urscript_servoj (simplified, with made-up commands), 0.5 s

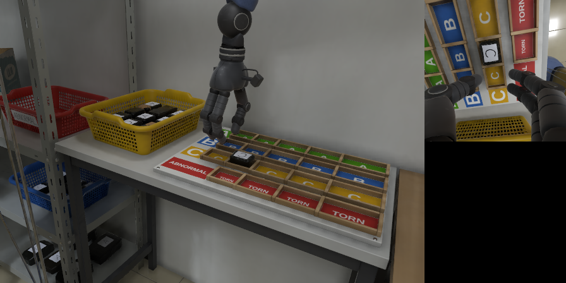R joints 86 57 -121 119 -60 -19 -26, 548 -351 95, 0 0 -100, -99 10 0, 49, tips 0 -36 177, 15 35 178, -15 35 178. Torso joints 890. Base. Camera -123 -772 398, 76 52 -39, 59 -81 5
servoj([1.4952, 1.0021, -2.1110, 2.0845, -1.0453, -0.3277, -0.4620])
rq_move(174)
set_thumb([0.000, -0.036, 0.177])
set_index([0.015, 0.035, 0.178])
set_middle([-0.015, 0.035, 0.178])
set_torso([0.890])
set_base([0.000, 0.000, 0.0000])

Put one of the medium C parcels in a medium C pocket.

servoj([1.4832, 0.8798, -2.0628, 2.1666, -1.1227, -0.3573, 0.1299])
rq_move(173)
set_index([0.015, 0.034, 0.178])
set_middle([-0.015, 0.034, 0.178])
set_torso([0.891])
set_base([0.000, 0.000, -0.0001])
